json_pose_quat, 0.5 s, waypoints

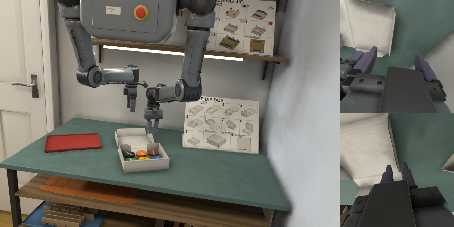R 353 -43 72, -8 -4 -100, 43 -90 0, 26. L 444 109 163, -5 -2 -100, 90 43 -6, 94. Base. Camera -992 -278 603, 95 10 -30, 13 -99 8
{"right": {"position": [0.353, -0.043, 0.072], "rotation": [0.011, 0.974, 0.222, -0.041], "gripper": 0.026}, "left": {"position": [0.444, 0.109, 0.163], "rotation": [0.017, -0.533, -0.845, 0.024], "gripper": 0.094}, "base": [0.000, 0.000, 0.000]}

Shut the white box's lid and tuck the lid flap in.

{"right": {"position": [0.350, -0.047, 0.023], "rotation": [0.007, 0.974, 0.222, -0.043], "gripper": 0.017}, "left": {"position": [0.443, 0.109, 0.163]}}
